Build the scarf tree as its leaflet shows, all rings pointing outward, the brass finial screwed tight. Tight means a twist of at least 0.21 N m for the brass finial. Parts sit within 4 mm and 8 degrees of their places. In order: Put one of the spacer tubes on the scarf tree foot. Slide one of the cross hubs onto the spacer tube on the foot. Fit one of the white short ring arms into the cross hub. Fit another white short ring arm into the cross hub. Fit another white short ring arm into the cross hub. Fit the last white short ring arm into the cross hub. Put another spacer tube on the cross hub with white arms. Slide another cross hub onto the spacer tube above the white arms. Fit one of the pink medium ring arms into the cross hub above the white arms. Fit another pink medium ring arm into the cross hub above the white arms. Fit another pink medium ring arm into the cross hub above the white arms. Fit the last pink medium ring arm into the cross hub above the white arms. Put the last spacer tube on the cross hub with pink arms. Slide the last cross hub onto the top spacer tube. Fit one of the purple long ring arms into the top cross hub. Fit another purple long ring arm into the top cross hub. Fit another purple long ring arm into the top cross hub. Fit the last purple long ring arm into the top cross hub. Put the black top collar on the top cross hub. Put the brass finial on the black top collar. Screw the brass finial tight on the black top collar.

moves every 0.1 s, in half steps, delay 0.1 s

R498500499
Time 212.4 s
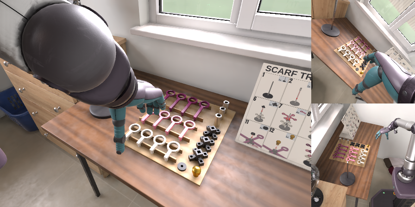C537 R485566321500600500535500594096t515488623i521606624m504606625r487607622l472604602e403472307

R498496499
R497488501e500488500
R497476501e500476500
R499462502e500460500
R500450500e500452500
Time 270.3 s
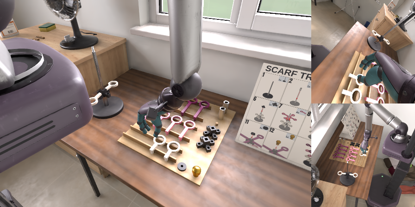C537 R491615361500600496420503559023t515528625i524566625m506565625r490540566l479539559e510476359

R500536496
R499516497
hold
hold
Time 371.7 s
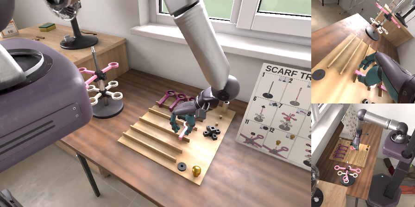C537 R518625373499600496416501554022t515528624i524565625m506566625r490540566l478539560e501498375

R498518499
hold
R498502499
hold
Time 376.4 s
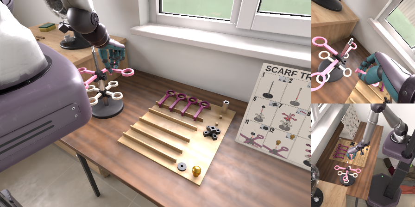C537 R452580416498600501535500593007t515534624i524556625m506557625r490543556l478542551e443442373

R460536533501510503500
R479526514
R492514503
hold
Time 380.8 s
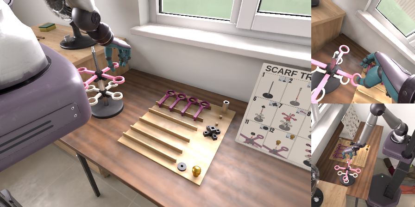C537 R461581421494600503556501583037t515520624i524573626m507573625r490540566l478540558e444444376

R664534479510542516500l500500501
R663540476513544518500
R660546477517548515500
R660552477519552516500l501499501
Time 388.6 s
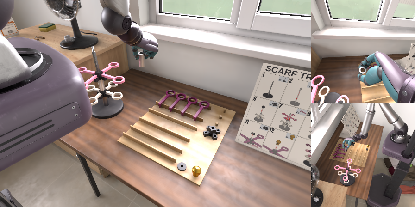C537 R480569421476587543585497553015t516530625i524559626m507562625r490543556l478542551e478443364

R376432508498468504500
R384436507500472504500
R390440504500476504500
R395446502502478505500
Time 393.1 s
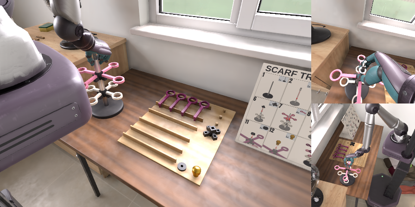C537 R436579428467589530567499575016t516530625i524559626m507562625r490543556l478542551e453449379

Rt500496500i500505500m500504500
R499496497t499491500i500511500m500510500r500499502l500499501
R500494496t499493500i500512500m500508500r500500504l501498505
R507480490t499497500i500508500m500505500r500499504l500499503
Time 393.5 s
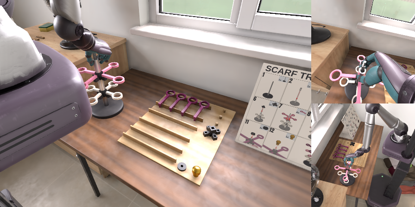C537 R436579427467589530567499575025t516525625i524564626m507567625r490543556l478542551e453449379

R519466481r500498506l501498506
R545456465498502499500r500498505
R573460450497504501500r500500503
R605486446494510499500r500500502l500500502
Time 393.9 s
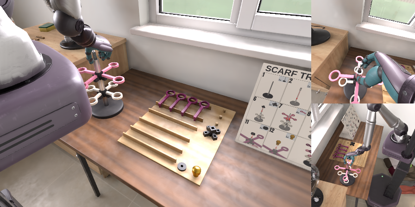C537 R439574425467590530567499574035t515522625i524572626m507572625r490541563l479539557e455444375

R627518446491514500500r500500502
R640542451488518501500
R645554451490520502500
R646554449492522503500
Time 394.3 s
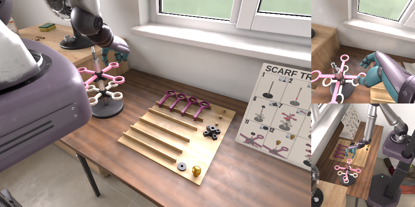C537 R458575417469591528572503570035t515522625i524572626m507572625r490541565l478539559e467443369

R646556445493524501500
R645554442493526501500
R644554439496526500500
R643552437497528501500
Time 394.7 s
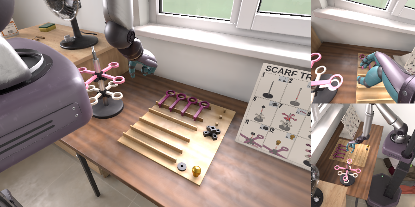C537 R483585408472592528580507559035t515522625i524572626m507572625r490541566l478539559e484450367

R642552434500528500500
R642552434501528498500e581552461
R641552433502528496500
R641554433503526495500
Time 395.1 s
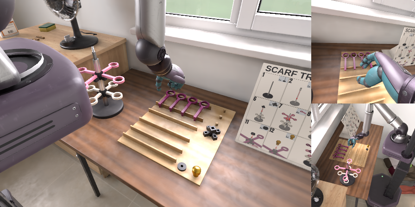C537 R507594398476592531589508545035t515522625i524572626m507572625r490541566l478539559e499458360

R638554434503526495500
R638556434504524493500
R631560437504524493500
R612570445502520492500
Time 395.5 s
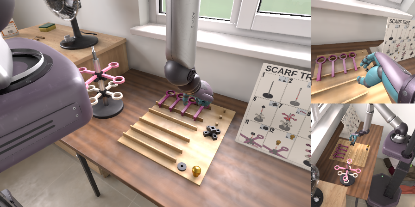C537 R531603387484592535595505532035t515522625i524572626m507572625r490541566l478539559e511468351

R585578458502514492500
R551574475501508494500
R525562486
R507538495
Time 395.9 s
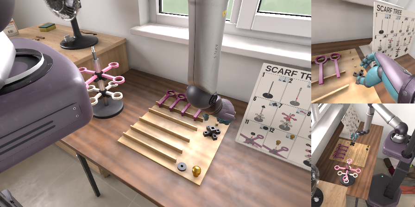C537 R548616380491592538597501523035t515522625i524572626m507572625r490541566l478539559e519482346

R499518497500502500500
hold
R498498499
hold
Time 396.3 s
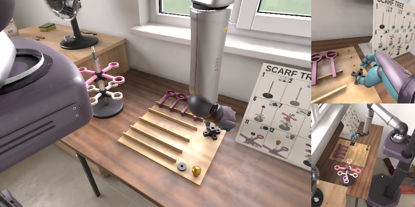C537 R549621379491592538598500522035t515522625i524572626m507572625r490541566l478539559e520487346

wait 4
R497500501
hold
hold
hold
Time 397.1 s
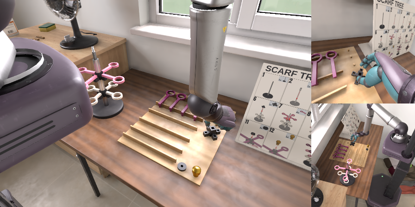C537 R549621379491592538598500522035t515522625i524572626m507572625r490541566l478539559e520487346

R498514499
R498530499
R498542499
R500540500
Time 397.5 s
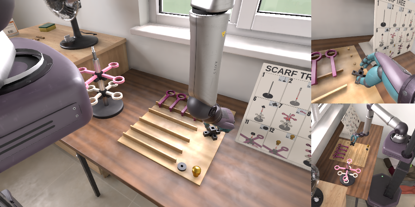C537 R549624379491592538598500522035t515522625i524572626m507572625r490541566l478539559e521489346

R500528500
hold
hold
hold
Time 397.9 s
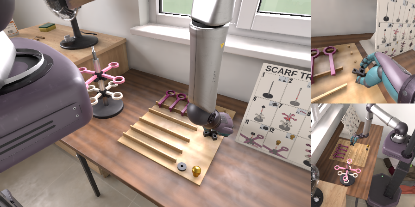C537 R549629380491592538598500522035t515522625i524572626m507572625r490541566l478539559e521495347

Rt500506500i500494500m500495500
hold
Rt500506500i500494500m500495500
Rt500506500i500493500m500495500
Rt500505500i500494500m500495500
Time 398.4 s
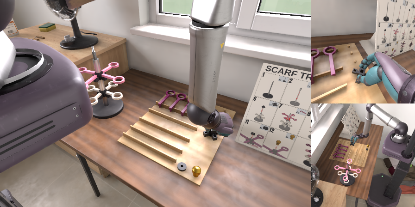C537 R549629380491592538598500522023t515528625i524566626m507567625r490541566l478539559e521495347

Rt500505500i500493500m500495500
Rt500502499i499497499m500499499
Rt501508497i499495498m499497498
Rt501514496i498493498m499495498r500500497l501500497
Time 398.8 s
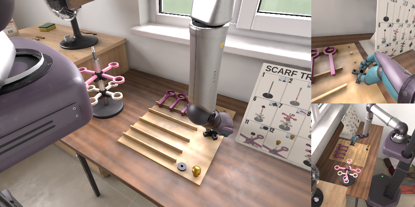C537 R549629380491592538598500522019t515529625i524562626m507564625r490541566l478539559e521495347

Rt502518495i499491497m499494498
Rr500500497
Rt502516495m500493497r500500497l501500498
R498498499i498491497l501501498
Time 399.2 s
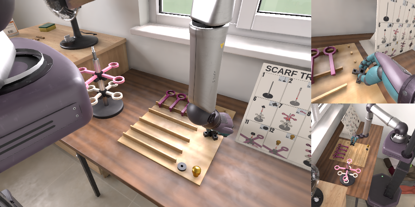C537 R549629380491592538598500522017t514531624i525562626m506563625r490541563l479539556e521495347

Rr500500497l500500498
Rr500500497l500500498
hold
R498494499r500501497l500501498
R498476499
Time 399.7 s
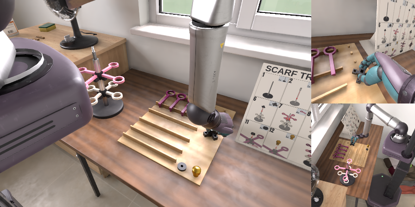C537 R549629380491592538598500522017t514531624i524562626m506563625r490540559l479539554e521495347

R496454500501498498500
R478434504502484496500r499501499l500501499e492442498
R453426512504468493500
R425422519507448490500
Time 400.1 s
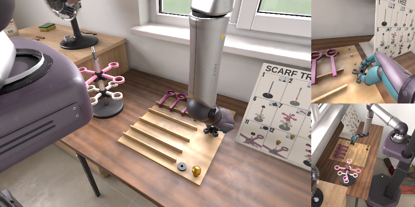C537 R548623380491592538597499524017t514531624i524562626m506563625r490542557l479541552e521489347

R404422529513432489500r500501499l500501499
R388420534515422488500
R380416539519414490500
R377412547517412493500
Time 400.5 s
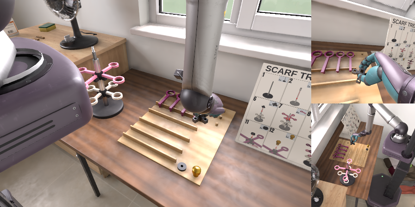C537 R534610384484591539583491555017t514531624i524562626m506563625r490543556l478542551e519479344

R376408553515408497500e469434508
R376406562511408501500
R376404569507406504500
R381404578500408504500
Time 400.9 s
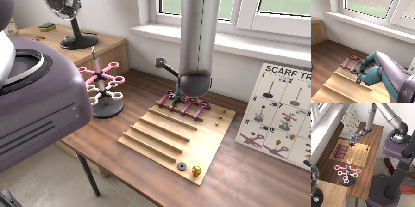C537 R513594393468588534545482588017t514531624i524562626m506563625r490543556l478542551e515468345

R384402584496410503500
R387402592490412502500
R387402597488414498500
R390406599483416493500
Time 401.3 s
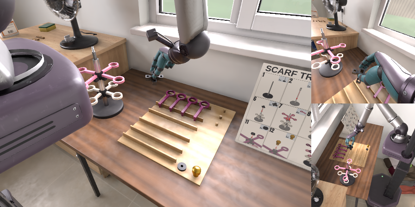C537 R492578406454588512495484599017t514531624i524562626m506563625r490543556l478542551e501455354

R391410597484420492500
R390418590485424490500
R388426582489430490500
R387438570492436489500
